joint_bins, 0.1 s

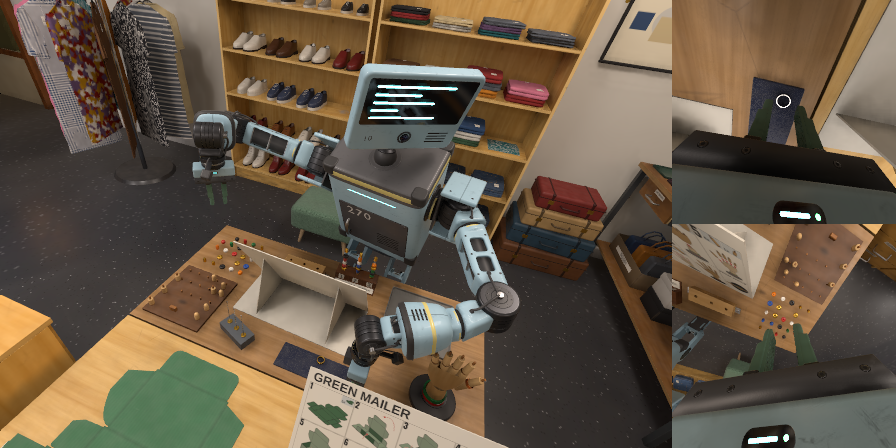R joints 151 69 -103 107 -72 106 -10, 429 -389 1119, 0 0 -100, 76 -65 0, 26. L joints 107 37 -98 91 83 -77 -24, 535 196 830, 1 -1 -100, 98 19 1, 31. Torso joints 421. Base. Camera 998 307 1703, -71 -36 -60, -51 85 10

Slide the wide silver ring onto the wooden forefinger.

128 128 128 128 128 128 128 61 125 127 127 126 126 130 128 72 128 128 128 128
